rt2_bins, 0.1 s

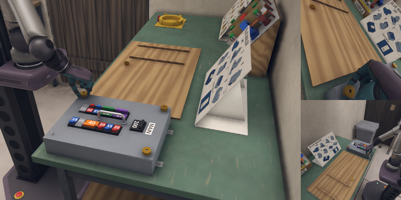R 364 -118 89, 0 0 -100, 77 64 0, 11, tips 15 28 124, 16 64 125, 7 45 63, -10 43 56, -22 42 51. Base. Camera 845 -919 672, -21 80 -56, 96 26 1

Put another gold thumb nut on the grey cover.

0 128 128 128 128 128 128 210 125 128 128 131 128 128 128 128 129 128 127 129 128 127 129 128 128 128
